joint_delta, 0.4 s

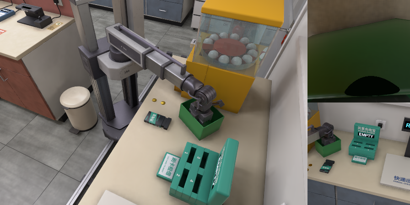R joints -3 99 92 0 -90 -80, 638 36 839, -1 0 -100, 99 -12 -1, 13. Torso joints 552. Camera 952 -490 1615, -52 42 -75, 62 78 1

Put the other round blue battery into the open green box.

R500500500500500500515
